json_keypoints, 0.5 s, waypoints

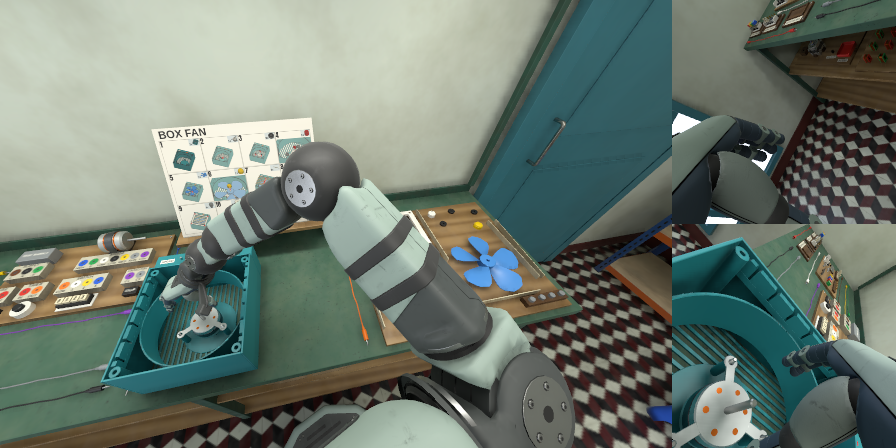R 506 124 129, 3 0 -100, 45 89 1, 81, tips 12 -7 104, 20 89 104, 6 89 105, -9 34 55. L 141 589 169, 0 0 -100, -63 -78 0, 81, tips 13 10 103, 18 -89 104, 3 -89 105, -11 -90 102. Base. Head -31 46. Camera 123 -39 655, 60 -36 -72, -52 -86 0
{"right": {"points": [502.7, 124.2, 249.0, 483.6, 78.8, 128.6, 529.0, 168.6, 129.6], "thumb": [12.4, -7.0, 103.9], "index": [20.1, 88.9, 104.3], "middle": [5.5, 89.4, 105.0], "ring": [-8.5, 33.5, 54.6]}, "left": {"points": [140.7, 589.4, 288.6, 109.2, 550.0, 168.7, 172.4, 628.3, 168.5], "thumb": [12.6, 10.3, 103.3], "index": [17.7, -89.0, 104.3], "middle": [3.4, -89.5, 105.3], "ring": [-10.6, -90.1, 102.1]}, "base": [0.0, 0.0, 0.000], "head": [-0.544, 0.797]}

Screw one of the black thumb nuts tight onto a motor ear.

{"right": {"points": [501.5, 106.0, 280.9, 480.5, 61.2, 160.5, 529.2, 149.3, 161.3], "thumb": [12.4, -6.1, 104.9], "index": [20.0, 86.3, 105.2], "middle": [5.5, 86.9, 105.0], "ring": [-8.5, 33.6, 55.4]}, "left": {"points": [140.8, 589.2, 288.7, 109.4, 549.8, 168.8, 172.5, 628.1, 168.7]}}
